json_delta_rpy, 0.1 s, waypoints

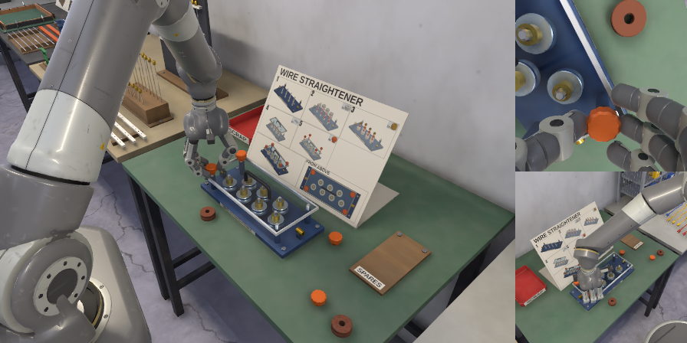R 458 422 92, 0 0 -100, -95 33 0, 27, tips 0 -24 176, 30 17 176, 0 26 178, -30 17 176. Base. Camera 161 -420 725, 37 71 -60, 88 -48 -4

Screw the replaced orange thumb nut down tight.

{"arm": {"position": {"x": -1.5, "y": 0.7, "z": 0.2}, "rotation": {"roll": 0.0, "pitch": 0.0, "yaw": -52.9}, "grip": 0.08, "thumb": {"thumb_x": 0.0, "thumb_y": 11.6, "thumb_z": -3.8}, "index": {"index_x": 0.0, "index_y": -0.3, "index_z": -0.1}, "middle": {"middle_x": 0.0, "middle_y": -9.0, "middle_z": -2.3}, "ring": {"ring_x": 0.0, "ring_y": -0.3, "ring_z": -0.1}}, "base": {"forward": 0.0, "left": 0.1, "turn_left": 0.0}}
